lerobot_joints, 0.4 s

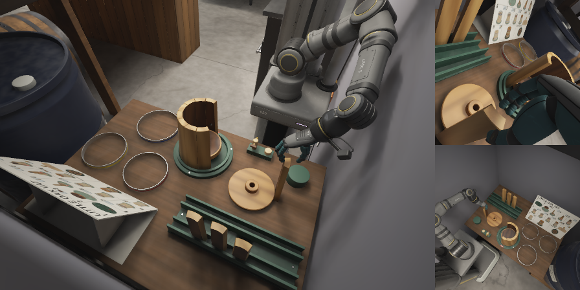R joints 96 -42 107 101 7 66 91, 446 107 1007, -1 6 -100, 21 -98 -6, 32, tips 13 16 105, 20 60 105, 5 61 105. Torso joints 575. Base. Camera 895 71 1557, -57 -25 -78, -42 91 2
{"j1.pos": 96.3, "j2.pos": -42.2, "j3.pos": 107.3, "j4.pos": 101.3, "j5.pos": 7.0, "j6.pos": 66.1, "j7.pos": 90.8, "grip.pos": 39, "thumb_x.pos": 12.7, "thumb_y.pos": 16.1, "thumb_z.pos": 104.7, "index_x.pos": 19.6, "index_y.pos": 60.5, "index_z.pos": 105.4, "middle_x.pos": 5.3, "middle_y.pos": 60.5, "middle_z.pos": 105.1, "t1.pos": 574.9, "forward.pos": 0.0, "left.pos": 0.0, "turn_left.pos": 0.0}

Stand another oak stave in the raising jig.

{"j1.pos": 97.8, "j2.pos": -44.7, "j3.pos": 109.6, "j4.pos": 102.2, "j5.pos": 8.8, "j6.pos": 63.8, "j7.pos": 91.3, "grip.pos": 39, "thumb_x.pos": 12.6, "thumb_y.pos": 16.8, "thumb_z.pos": 104.6, "index_x.pos": 19.6, "index_y.pos": 61.3, "index_z.pos": 105.4, "middle_x.pos": 5.3, "middle_y.pos": 61.9, "middle_z.pos": 105.1, "t1.pos": 574.9, "forward.pos": 0.0, "left.pos": 0.1, "turn_left.pos": 0.0}
